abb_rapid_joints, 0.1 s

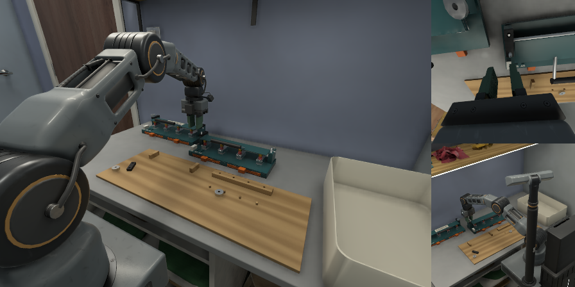R joints -13 55 52 0 72 12, 655 138 117, 0 0 -100, 2 -100 0, 26. Torso joints 439. Base. Camera 11 -287 377, 81 42 -41, 46 -89 1
MoveAbsJ [-13.2,55.3,52.0,-0.2,72.4,11.9], vmax, fine, tool0;
g_MoveTo 25.6;
Set_torso [438.5];
Set_base [0.0,0.0,0.0];

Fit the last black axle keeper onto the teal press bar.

MoveAbsJ [-16.1,46.4,68.5,0.1,65.3,10.2], vmax, fine, tool0;
